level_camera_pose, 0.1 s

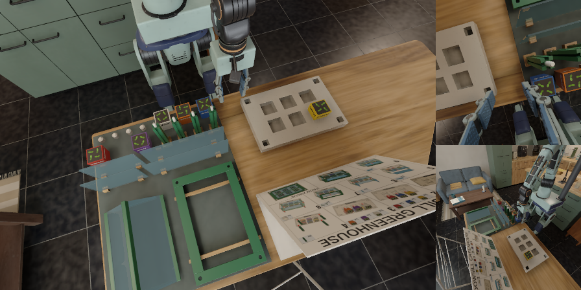R 19 538 392, 1 100 0, -95 0 -30, 59. Base. Camera 673, -4 93 37, 100 4 0
R505634348501600500405500470059 B500500500

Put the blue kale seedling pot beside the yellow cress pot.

R492635349500600500405500470059
